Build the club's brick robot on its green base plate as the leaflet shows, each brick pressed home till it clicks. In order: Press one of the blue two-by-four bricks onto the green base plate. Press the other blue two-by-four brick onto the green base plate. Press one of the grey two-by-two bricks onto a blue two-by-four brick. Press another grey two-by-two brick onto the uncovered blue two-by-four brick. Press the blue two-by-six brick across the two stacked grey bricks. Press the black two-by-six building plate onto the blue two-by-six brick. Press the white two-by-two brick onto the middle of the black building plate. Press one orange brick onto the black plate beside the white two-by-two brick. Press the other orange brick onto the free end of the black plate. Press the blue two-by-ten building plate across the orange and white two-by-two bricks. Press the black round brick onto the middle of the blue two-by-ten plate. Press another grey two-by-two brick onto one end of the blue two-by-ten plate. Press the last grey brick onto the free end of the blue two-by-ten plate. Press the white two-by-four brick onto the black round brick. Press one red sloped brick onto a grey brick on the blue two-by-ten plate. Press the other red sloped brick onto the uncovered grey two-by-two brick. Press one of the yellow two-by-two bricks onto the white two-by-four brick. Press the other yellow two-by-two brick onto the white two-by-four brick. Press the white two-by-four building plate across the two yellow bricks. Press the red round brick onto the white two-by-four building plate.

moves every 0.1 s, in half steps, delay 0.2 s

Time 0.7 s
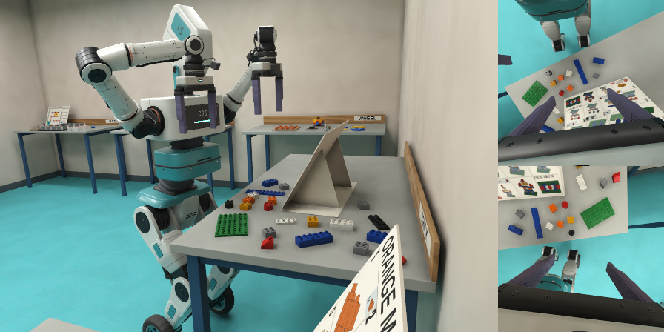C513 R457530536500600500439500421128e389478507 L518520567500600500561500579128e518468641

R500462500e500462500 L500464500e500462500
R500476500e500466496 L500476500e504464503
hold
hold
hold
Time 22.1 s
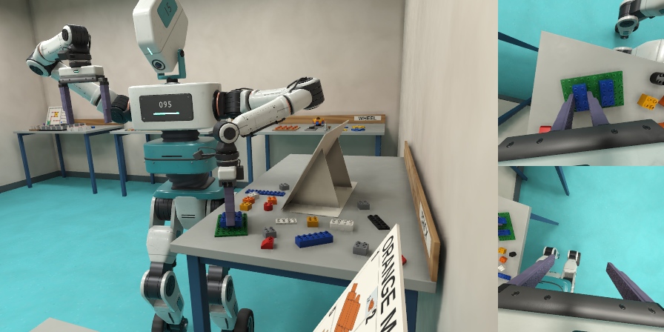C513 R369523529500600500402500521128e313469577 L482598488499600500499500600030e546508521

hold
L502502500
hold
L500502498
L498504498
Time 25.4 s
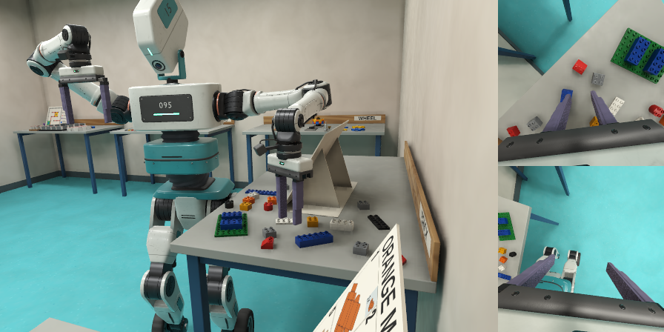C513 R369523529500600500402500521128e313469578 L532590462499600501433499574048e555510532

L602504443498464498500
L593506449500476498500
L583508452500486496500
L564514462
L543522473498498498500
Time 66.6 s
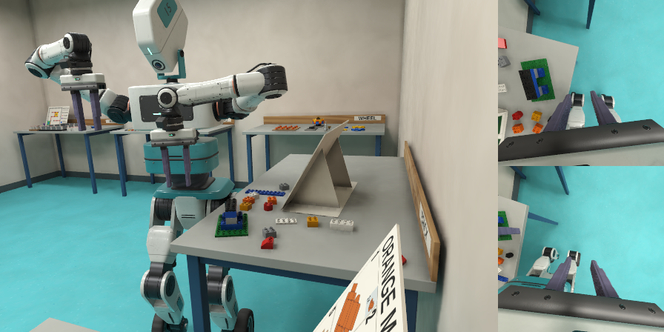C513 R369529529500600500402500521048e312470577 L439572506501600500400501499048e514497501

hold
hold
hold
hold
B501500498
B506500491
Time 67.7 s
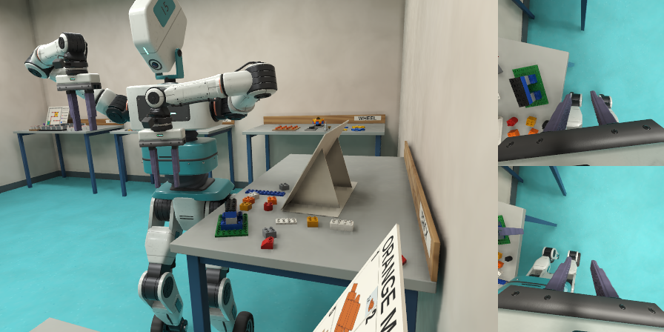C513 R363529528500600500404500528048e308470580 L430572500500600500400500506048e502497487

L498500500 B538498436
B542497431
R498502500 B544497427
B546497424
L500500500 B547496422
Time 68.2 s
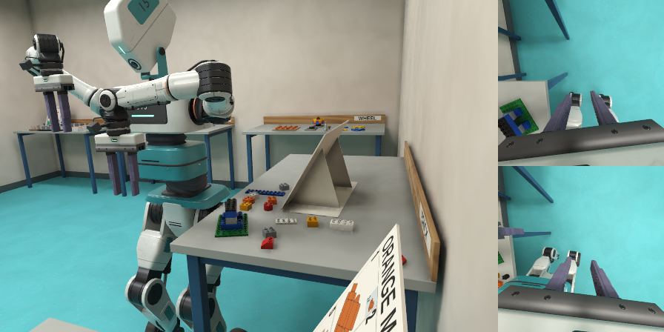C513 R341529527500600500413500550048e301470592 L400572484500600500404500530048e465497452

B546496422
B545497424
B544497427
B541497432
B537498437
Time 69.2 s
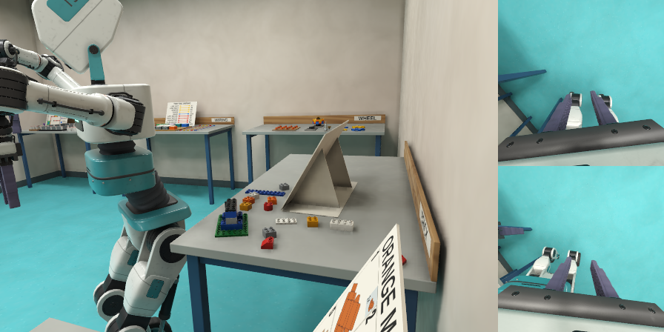C513 R298529542500600500449500586048e295471617 L328572475500600500432500573048e372497416

B505500492
R502500498 L502500498 B501500501
B500500506
B500500511
B500500516
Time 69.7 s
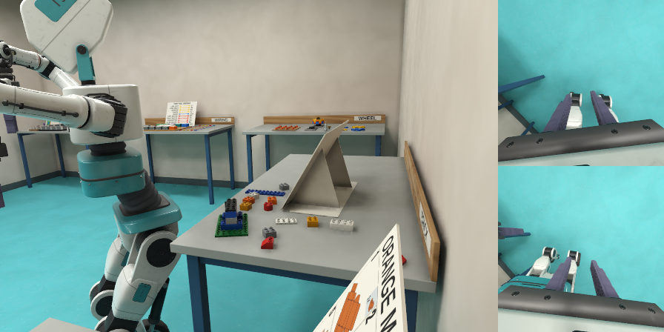C513 R295529544500600500453500588048e294470618 L322572476500600500435500576048e367497415

B500500521
B500500525
R500500498 B500500530
B501500535
L502500498 B501500540
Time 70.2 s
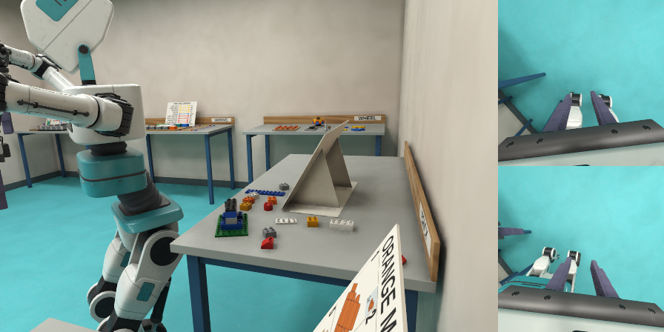C513 R295529537500600500447500585048e288470610 L327572471500600500429500571048e378497414

B500500544
B500500548
B500500551
L500500500500498500500 B500500555
B500500559
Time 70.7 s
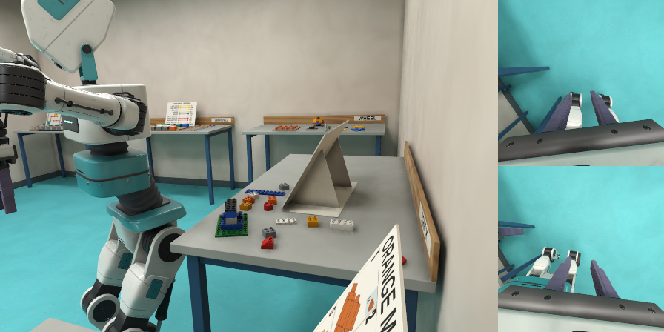C513 R297529519500600500432500573048e277470591 L341572461500600500417500556048e400497414

B500500563
B500500567
B500500569
B500500572
B500500574
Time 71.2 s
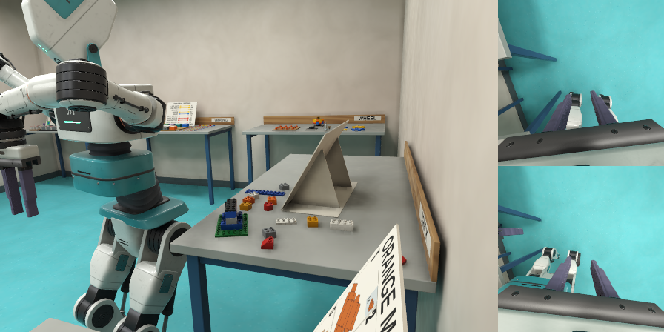C513 R304529500500600500417500556048e267470562 L360572453500600500407500536048e430497421

B500500577
R502500500 B500500579
B500500580
B500500581
B500500583
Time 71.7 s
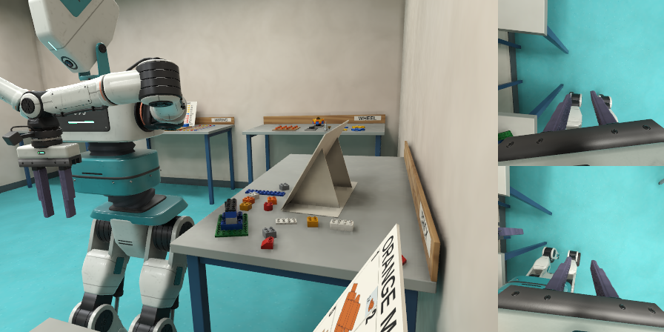C513 R319529477500600500405500530048e266470525 L386572448500600500400500507048e463497438

B500500584
B500500585
B500500585
B500500585
B500500584
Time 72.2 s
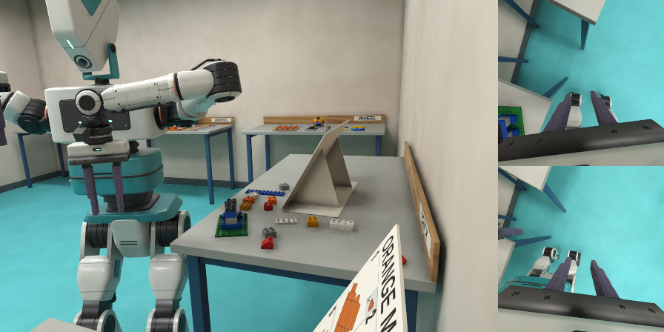C513 R342529458500600500400500498048e277470487 L415572452500600500403500475048e492497468

B500500584
B500500583
B500500582
B500500581
B500500579
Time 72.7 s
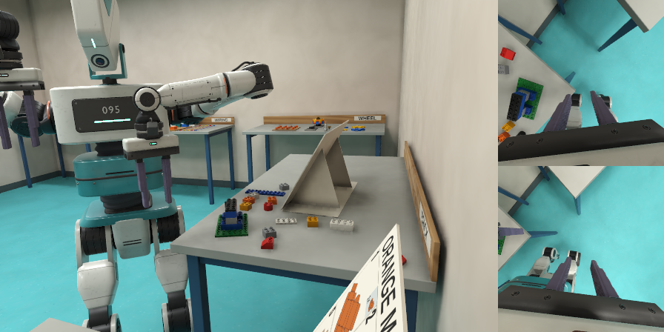C513 R371529448500600500406500466048e299470454 L442572465500600500416500445048e509497505

B500500577
B500500574
B500500572
B500500570
B500500567
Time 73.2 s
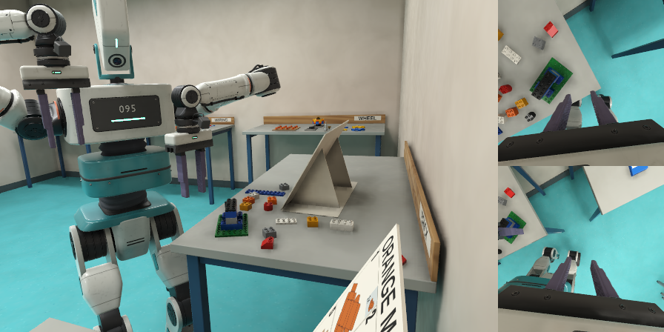C513 R398529447500600500420500440048e328470432 L461572485500600500436500423048e514497541

B500500563
B500500559
B500500556
B500500553
B500500549
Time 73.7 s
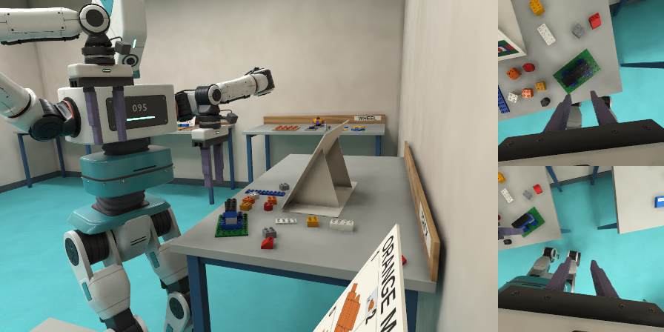C513 R421529452500600500438500422048e355470421 L472572504500600500457500410048e509497571

R500500498 B500500544
B500500540
B500500535
B500500531
L500500498 B500500526
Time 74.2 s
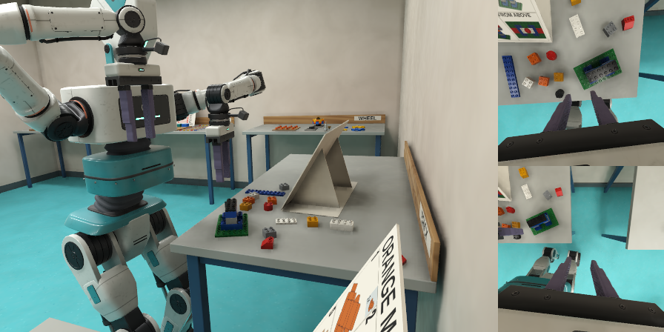C513 R436529460500600500453500412048e375470417 L477572520500600500475500403048e502497591

R498500500 B500500522
B500500517
B500500512
B500500506
hold
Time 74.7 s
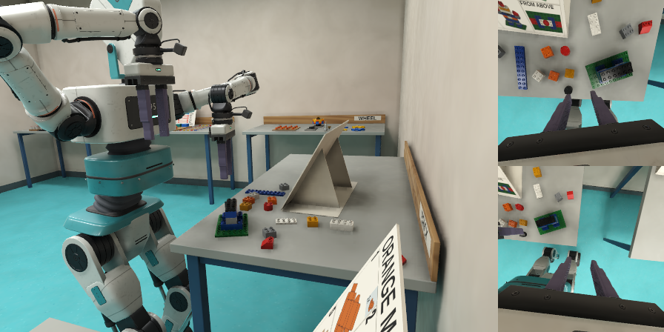C513 R442529464500600500460500408048e384470416 L478572527500600500482500402048e498497599

hold
L512510519500496500500
L527522541500490500500
L540534562500470500500
L547542577500448500500
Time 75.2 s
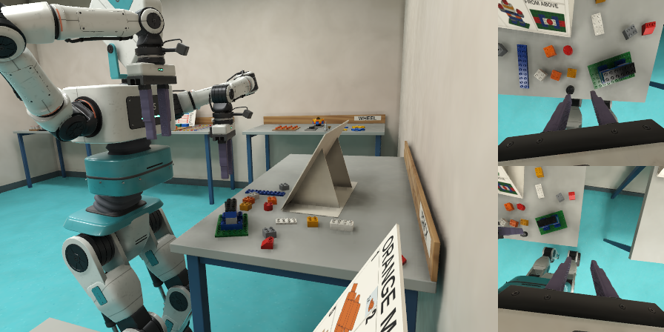C513 R442529464500600500460500408048e385470416 L480574530500600500485500401048e497498605

L552544580500436500500
L552546578502434500500
L549548577502440500500
L547548573502452500500e469520562
L534544552500472500500
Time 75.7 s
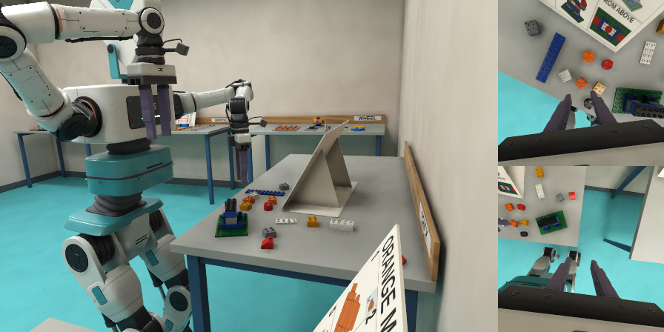C513 R442529464500600500461500408048e385470416 L495587553500600500541500409048e490507627

L522534530
L507524511
L502514504
L500506500
hold
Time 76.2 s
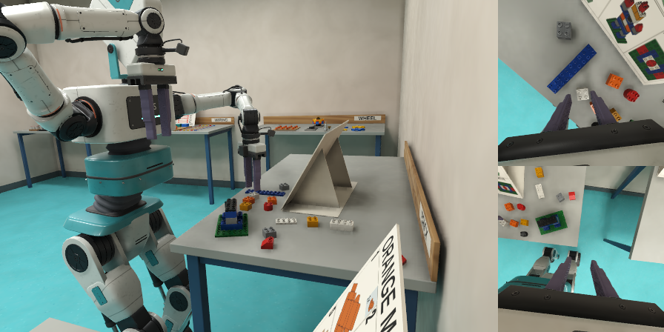C513 R442529464500600500460500408048e385470416 L500595561499600500552500415048e487510633

hold
hold
L502516496
L502532496
L502530498500502500500
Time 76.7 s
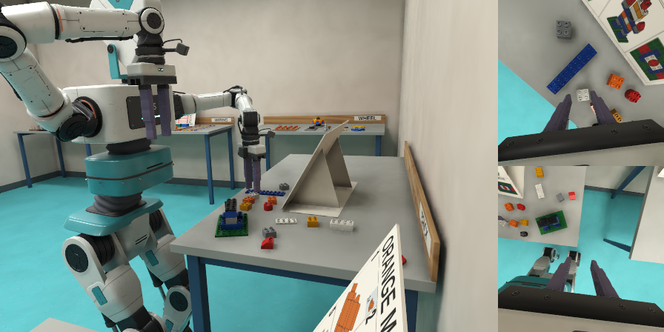C513 R442529464500600500460500408048e385470416 L500597561500600500552500414048e488511633

L502518498
L498510500
hold
L500500500
L502498500500500500460
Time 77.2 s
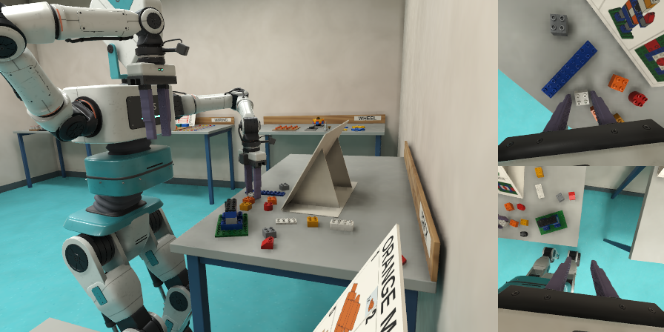C513 R442529464500600500461500408048e385470416 L500602561500600500551500414048e488513632

L502498500500500500460
L500500500500500500460
hold
L500500500500500500467
hold
hold
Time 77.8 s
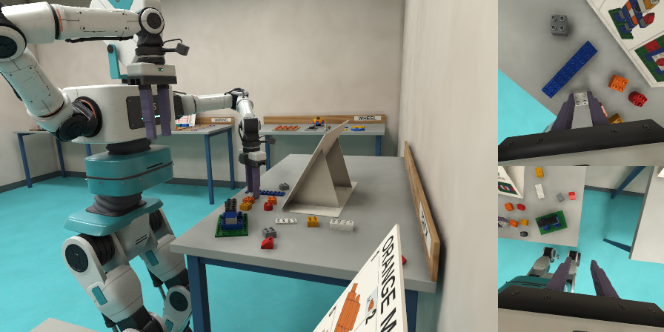C513 R442529464500600500460500408048e385470416 L500602561500600500551500414030e488513632

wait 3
L497476494
L496450486500506500500
L490442463502530500500
L483448440502556500500e528468446
L482460434500568500500
L482472436498570500500
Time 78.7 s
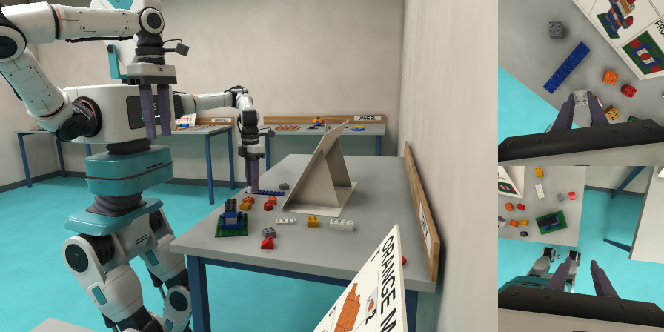C513 R442529464500600500460500408048e385470416 L498592555500600500537500407030e491508626

L483480440498570500500
L483486442500570500500
L483486444500570500500
L485486443500570500500e513490444
L485488445500570500500e510486446
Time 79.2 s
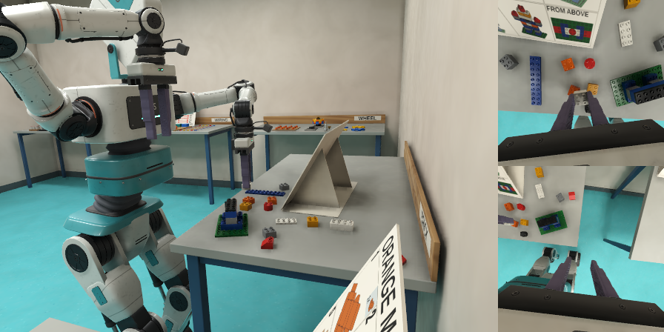C513 R442529464500600500460500408048e385470416 L493585536500600500464500407030e497505610

L485488445498570500500
L485486443498570500500
L483486442500570500500
L482486436500572500500
L482484430500570500500
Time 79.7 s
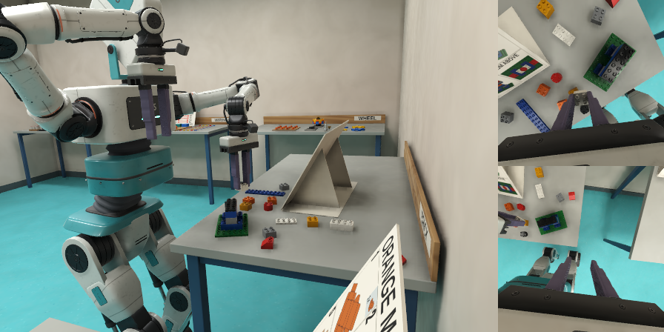C513 R442529464500600500460500408048e385471416 L489581520500600500414500450030e500503594

L478484420500560500500
L475486412498548500500
L479498426498528500500
L486510451498510500500
L493518477
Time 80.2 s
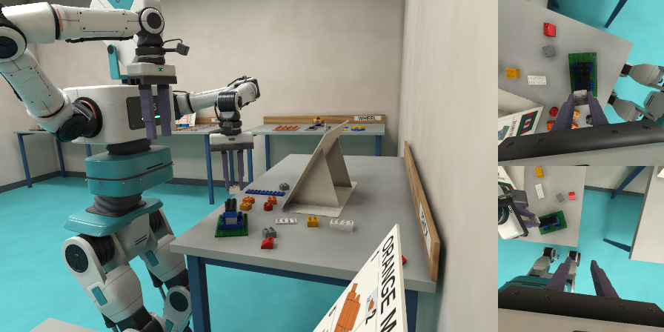C513 R442529464500600500460500408048e385471416 L483578499500600501400500497030e498503572

L499520494
L502516500
L502508500
L500504500
hold
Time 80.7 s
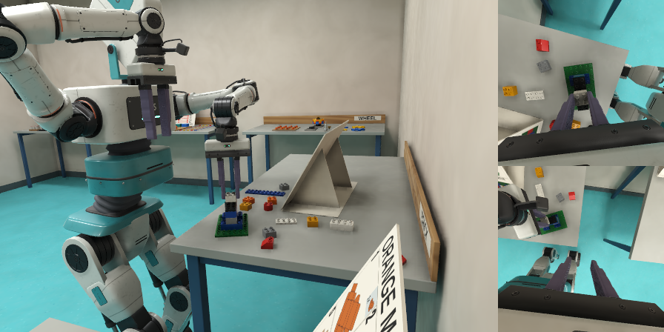C513 R442529464500600500461500408048e385471416 L483582496500600500400500498030e498506569

hold
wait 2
L500504500
L498508500
hold
L498504498
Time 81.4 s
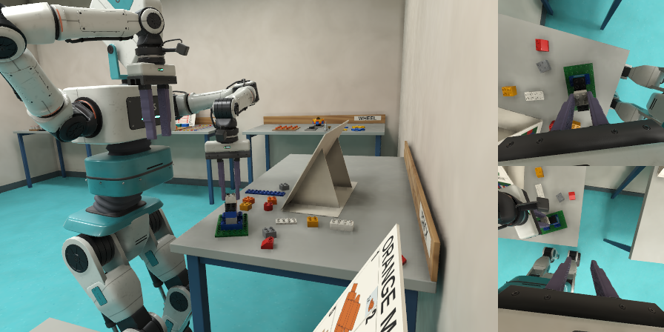C513 R442529464500600500460500408048e385471416 L482583496500600500400500498030e498506569

L500502500
L500502504
L502502502
L504504500
L502512498
